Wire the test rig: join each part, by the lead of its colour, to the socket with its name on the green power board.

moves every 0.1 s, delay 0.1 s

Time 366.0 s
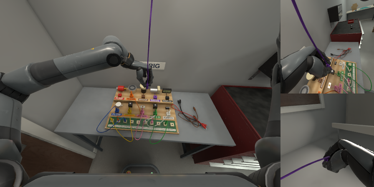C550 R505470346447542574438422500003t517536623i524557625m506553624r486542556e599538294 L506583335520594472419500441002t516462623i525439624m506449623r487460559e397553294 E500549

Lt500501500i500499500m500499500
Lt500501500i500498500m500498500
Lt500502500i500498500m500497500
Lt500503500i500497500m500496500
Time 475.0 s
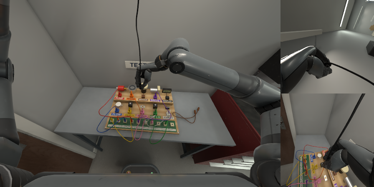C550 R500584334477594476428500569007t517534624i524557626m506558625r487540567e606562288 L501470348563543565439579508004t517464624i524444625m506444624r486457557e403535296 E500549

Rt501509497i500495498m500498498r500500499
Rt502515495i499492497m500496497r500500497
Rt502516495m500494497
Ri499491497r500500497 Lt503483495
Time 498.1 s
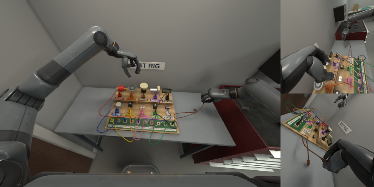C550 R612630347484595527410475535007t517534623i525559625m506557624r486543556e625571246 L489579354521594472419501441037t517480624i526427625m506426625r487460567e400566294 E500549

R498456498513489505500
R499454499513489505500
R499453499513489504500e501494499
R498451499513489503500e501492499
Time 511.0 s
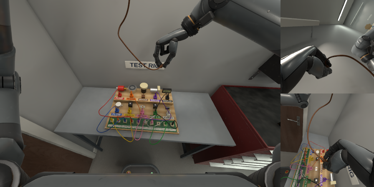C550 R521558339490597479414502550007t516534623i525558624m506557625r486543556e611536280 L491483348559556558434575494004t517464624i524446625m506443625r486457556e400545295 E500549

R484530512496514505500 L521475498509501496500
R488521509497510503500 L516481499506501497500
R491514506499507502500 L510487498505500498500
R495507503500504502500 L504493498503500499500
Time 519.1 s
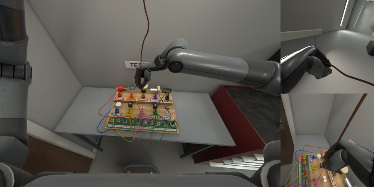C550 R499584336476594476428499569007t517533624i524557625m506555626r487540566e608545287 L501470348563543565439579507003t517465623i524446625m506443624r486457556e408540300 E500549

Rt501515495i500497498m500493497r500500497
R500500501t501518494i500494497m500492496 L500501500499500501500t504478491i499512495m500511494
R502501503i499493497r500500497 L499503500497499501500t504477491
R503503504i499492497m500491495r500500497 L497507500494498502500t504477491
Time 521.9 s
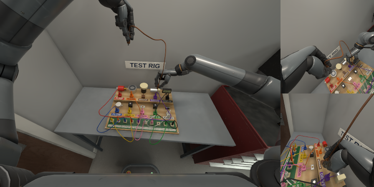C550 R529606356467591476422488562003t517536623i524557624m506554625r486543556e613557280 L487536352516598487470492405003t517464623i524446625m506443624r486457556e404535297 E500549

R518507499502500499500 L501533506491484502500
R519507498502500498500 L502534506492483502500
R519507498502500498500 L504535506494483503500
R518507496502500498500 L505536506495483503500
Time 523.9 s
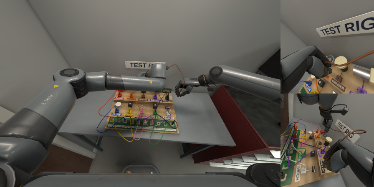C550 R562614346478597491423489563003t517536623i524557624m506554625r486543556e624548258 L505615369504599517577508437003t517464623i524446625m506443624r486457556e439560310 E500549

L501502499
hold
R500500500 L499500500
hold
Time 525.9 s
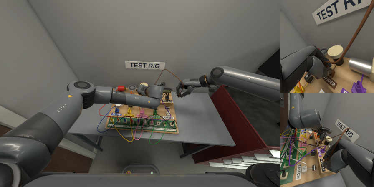C550 R563615346479597492423489563003t517536623i524557624m506554625r486543556e624547257 L506638369505595530579514440002t517463623i524447625m506443624r486457556e442572308 E500549

L499505501497500500500
L499507501495500501500
L499508501496500501500
L498509501
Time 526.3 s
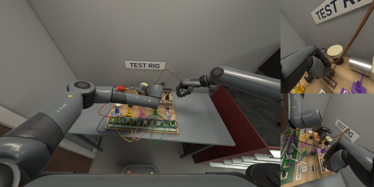C550 R563615346479597492423489563003t517536623i524557624m506554625r486543556e624547257 L506639369505596527579513440002t517463623i524447625m506443624r486457556e442572308 E500549

L498510500498500500500t503479492m500513493
L498511500
L498513500
L498514500t502478491i499513494m500510495
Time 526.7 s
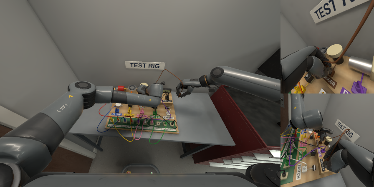C550 R563615346479597492423489563003t517536623i524557624m506554625r486543556e624547258 L506639369505597526579512440002t517463623i524447625m506443624r486457556e443573308 E500549

L498514500
L499512501i499509496m500512494
Rt501516495i499492498m500491496 L499513501
L498515501i499511496m500512495
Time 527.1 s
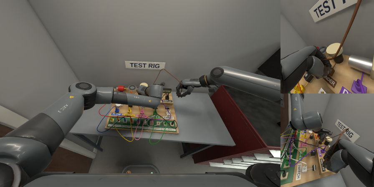C550 R563614346479597492423488563003t517536623i524557624m506554625r486543556e624547258 L506641369505597525579512440000t518461622i524449624m506442624r486457556e443573308 E500549

L498517501
L499502502499500500500
Rt501516494i499491496m500490495
hold
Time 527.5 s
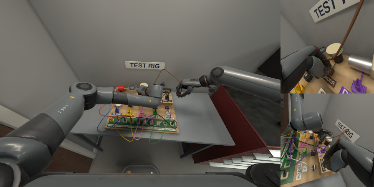C550 R563615346479597492423488563003t517536623i524558625m506554625r486543556e624547258 L506641369505597525579512440000t517461622i524448625m506441624r486457556e443574308 E500549

hold
hold
hold
L498501500499500500500
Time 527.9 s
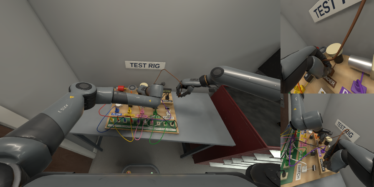C550 R563614346479597492423489563003t517536623i524557625m506554625r486543556e624547257 L506641369505597525579512440000t517461622i524449625m506442624r486457556e443574308 E500549

L498500500
L498500501
hold
hold
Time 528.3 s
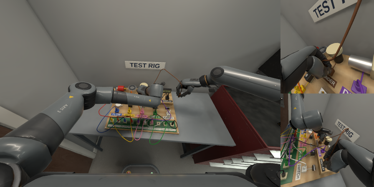C550 R563615346479597492423489563003t517536623i524557625m506554625r486543556e624547257 L505640368505597524579511439000t517461622i524449625m506442624r486457556e442573307 E500549

hold
Lt501489497i500506498m500506498
Lt501500500i500501500m500501500
Lt500501500i500499500m500499500
Lt500501500i500498500m500498500
L499500500t500501500i500497500m500498500
Lt500502500i500496500m500497500
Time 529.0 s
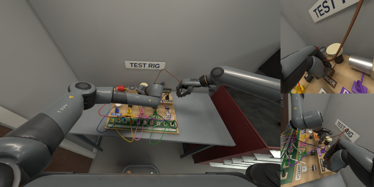C550 R563615346479597492423489563003t517536623i524557625m506554625r486543556e624547257 L505640369505597524579511439004t517464623i524448625m506440625r486457556e442573307 E500549

Lt499509500i501487500m500492500r500502504
Lt499513500i502482500m500492500r500503506
Lt500510500i501487500m500495500r500502507
Lt500503501i500495500r500501506
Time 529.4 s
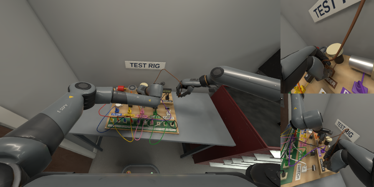C550 R563615346479597492423489563003t517536623i524557625m506554625r486543556e624547257 L505640369505597524579511440020t517471623i525436625m506433625r487459560e442573307 E500549

Lr500500504
Lt500499500i500501500r500500503
hold
hold
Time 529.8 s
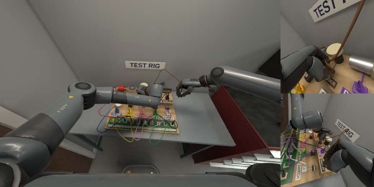C550 R563615346479597492423489563003t517536623i524557625m506554625r486543556e624547257 L505640369505597524579511439027t517475624i525431625m506432625r487460566e442573307 E500549

L500497499
L499492498
L497484497
L496476494
L495468492e487484503
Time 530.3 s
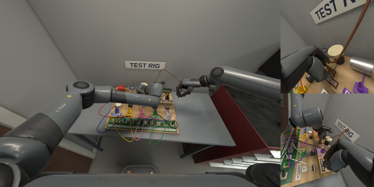C550 R563615346479597492423489563003t517536623i524557625m506554625r486543556e624547257 L505637368505597524579511439027t517475623i525431625m506432625r487460566e441572308 E500549

L494462490e488481504
L494462493499501500500
L496467496497503499500
L498473501494507497500
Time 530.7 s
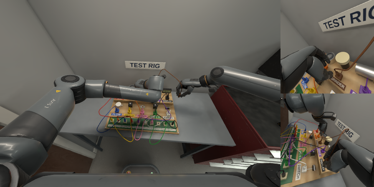C550 R563615346479597492423489563003t517536623i524557625m506554625r486543556e624547257 L502621364505597524578511439027t517475623i525431625m506432625r487460567e435565309 E500549

L498480505491511496500
L498485507490513495500
L499488507489514495500
L499489506490515495500e485490497
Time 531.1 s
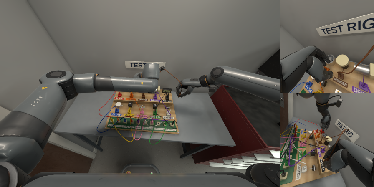C550 R563615346479597492423489563003t517536623i524557625m506554625r486543556e624547257 L502612366514598511569499427027t517475623i525431625m506432625r487460567e428560308 E500549

L498488506490516495500
L497488505491516495500
L497489505492516494500
L496491504492517494500
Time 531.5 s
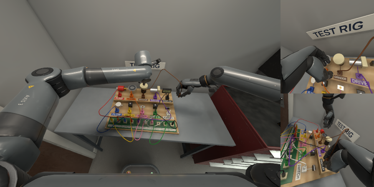C550 R563615346479597492423489563003t517536623i524557625m506554625r486543556e624547257 L501607367521597492549482415027t517475623i525431625m506432625r487460567e422557307 E500549

L495492503493517495500
L494493502495517495500
L494494501496518495500
L493495501497518495500
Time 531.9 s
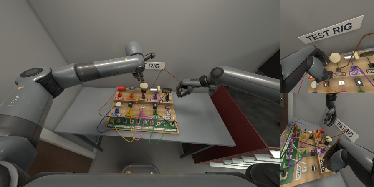C550 R563615346479597492423489563003t517536623i524557625m506554625r486543556e624547257 L500603368525594476524470407027t517475623i525431625m506432625r487460567e417556305 E500549

L493497500498518495500
L492499499499518495500
L492499498500519495500
L492500497501519495500e489502494
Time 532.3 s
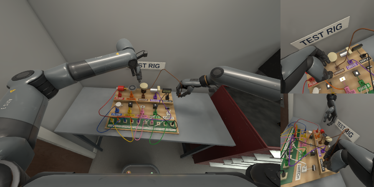C550 R563615346479597492423489563003t517536623i524557625m506554625r486543556e624547257 L497602368524591466495467406027t517475623i525431625m506432625r487460567e412557303 E500549

L491502496502518495500e489502494
L491503495503518496500e489504493
L491504494504518496500e489505493
L491505494505518496500
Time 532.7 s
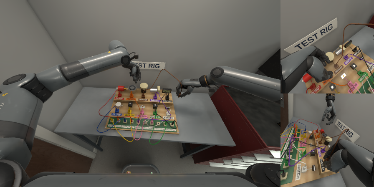C550 R563615346479597492423489563003t517536623i524557625m506554625r486543556e624547257 L493603366521590463467471410027t517475623i525431625m506432625r487460567e408559300 E500549

L490507493505518496500
L490507492506517496500
L490508491507517497500
L491509490508517497500
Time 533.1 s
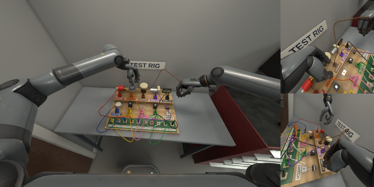C550 R563615346479597492423489563003t517536623i524557625m506554625r486543556e624547257 L489605363517592466442481421027t517475623i525431625m506432625r487460567e402561297 E500549

L491509490509517497500
L491510489509516498500
L491509489509515498500
R499500500500499499500 L493508490508513498500
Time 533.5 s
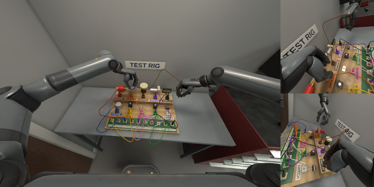C550 R563615346479597492423489563003t517536623i524557625m506554625r486543556e624547257 L484609359512596475423493436027t517475623i525431625m506432625r487460567e397564292 E500549

R499500500500498497500 L495506493505509499500
R498499502499497495500 L497503497503505500500
R496498503499495492500
R495498504499493488500 L500500500
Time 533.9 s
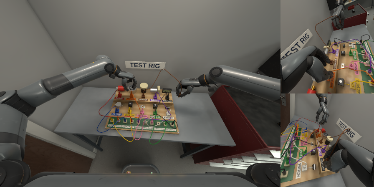C550 R562615346483598491421492561003t517536623i524557625m506554625r486543556e624548258 L482612357511598482415500448027t517475623i525431625m506432625r487460567e394566289 E500549

R494497505499492485500
R494496506500492484500
R493496507501492483500
R491497507501493483500
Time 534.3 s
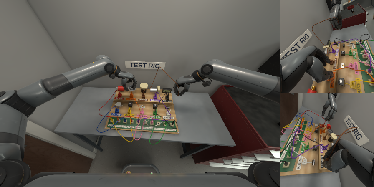C550 R561613348505599489415510552003t517536623i524557625m506554625r486543556e621550265 L482612356511598482415500448027t517475623i525431625m506432625r487460567e394566289 E500549

R489496507501494483500
R486497507501494483500
R481498508501494482500
R476498510500495482500
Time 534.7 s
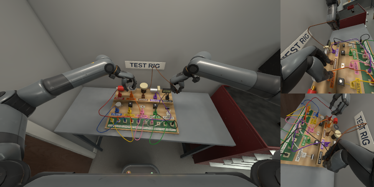C550 R557612351531595492416531544003t517536623i524557625m506554625r486543556e616552276 L482612357511598482415500448027t517475623i525431625m506432625r487460567e394566289 E500549

R469498511500495483500t501518494i499490497m500489495
R462498511499496484500t501516494i499491497m500490495e463503539
R456497511498498487500e457500539
R452496510497500491500e454499535
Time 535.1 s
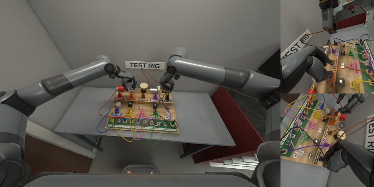C550 R545611356555583494424553538002t517536623i524557625m506553625r486543556e603554291 L482612356511598482415500448027t517475623i525431625m506432625r487460567e394566289 E500549

R450494508495501496500
R451492505494502502500
R456492500493502508500
R464491496493502512500
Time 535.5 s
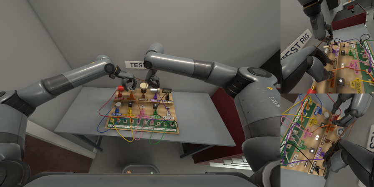C550 R524608360560579487428561535003t517536623i524557625m506553625r486543556e584554304 L482612356511598482415500448027t517475623i525431625m506432625r487460567e395566289 E500549

R473491493493502515500t501518494i499490497m500490495
R481493490494501517500t501517495i499491497
R490495488495501518500t501518494i499490497
R497497486497501519500i499490496m500489494
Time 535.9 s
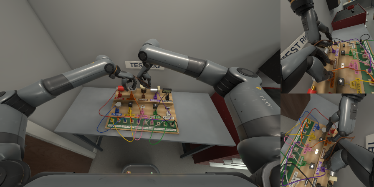C550 R510605357543588477418548531002t517536623i524557625m506553625r486543556e580557306 L482612356511598482415500448027t517475623i525431625m506432625r487460567e395566289 E500549

R503500483498501519500t502521492i499488495m500488493
R510502479500502518500t502523491i499487495m500486493
R515505476502503518500t502524490i499486495e543511469
R520509472503503517500
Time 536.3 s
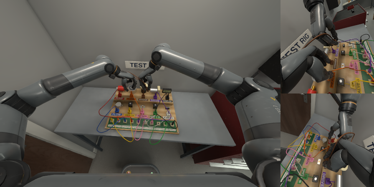C550 R510605349517595475408524531002t517537624i524557625m506553625r486543556e593563298 L482612356511598482415500448027t517475623i525431625m506432625r487460567e395566289 E500549

R526512467505505516500
R530515465506507514500
R532518462507508512500
R524515470506506508500
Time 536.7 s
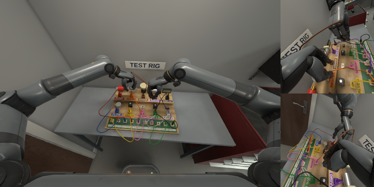C550 R518609338494598481407502537002t517537624i524557625m506553626r486543556e614566277 L482612356511598482415500448027t517475623i525431625m506432625r487460567e394566289 E500549

R510508485t502522492i499487495m500487493
Rt502520493i499488496m500488494
Rt501517494i499489496m500489494
hold
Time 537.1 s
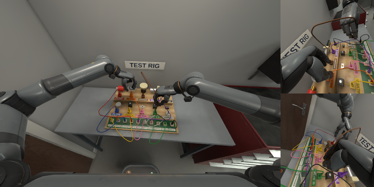C550 R526614328484598488410490543002t517537624i524557625m506553626r486543556e621563265 L482612357511598482415500448027t517475623i525431625m506432625r487460567e394566289 E500549

R501499500500500500500t501518493
hold
L501498498
hold
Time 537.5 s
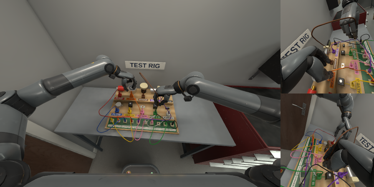C550 R526614328484598488410490543002t517536624i524557625m506553626r486543556e621563265 L482612357511598482415500448027t517475623i525431625m506432625r487460567e394566289 E500549

L500500500
hold
hold
R500500499
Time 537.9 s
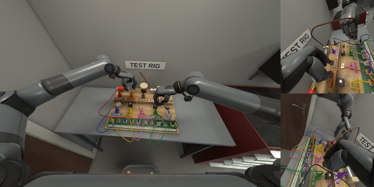C550 R526614328484598488410491543002t517536624i524557625m506553626r486543556e621563264 L482612356511598482415500448027t517475623i525431625m506432625r487460567e394566289 E500549

R501501497501501500500
R509506488503503502500
R517511479505505503500
R516510478505504503500
